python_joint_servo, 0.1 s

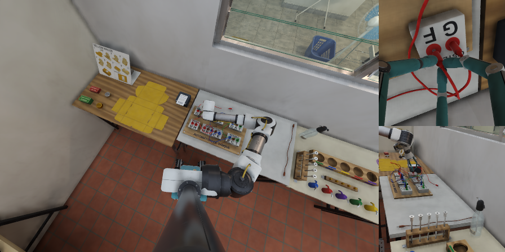R joints 75 37 -105 109 46 -63 58, 613 -70 92, 38 10 -92, 81 45 39, 7, tips 0 -14 201, 6 4 200, -7 4 200. Torso joints 462. Base. Camera 34 -3 1159, 36 3 -93, 8 -100 0
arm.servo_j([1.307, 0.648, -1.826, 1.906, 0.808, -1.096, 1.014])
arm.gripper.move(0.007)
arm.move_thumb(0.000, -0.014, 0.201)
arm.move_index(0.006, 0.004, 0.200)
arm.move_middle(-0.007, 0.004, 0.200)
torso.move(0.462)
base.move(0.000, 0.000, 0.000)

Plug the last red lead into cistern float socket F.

arm.servo_j([1.342, 0.615, -1.826, 1.861, 0.934, -1.119, 0.955])
arm.gripper.move(0.000)
arm.move_thumb(0.000, -0.006, 0.199)
arm.move_index(0.003, -0.002, 0.198)
arm.move_middle(-0.005, 0.000, 0.198)
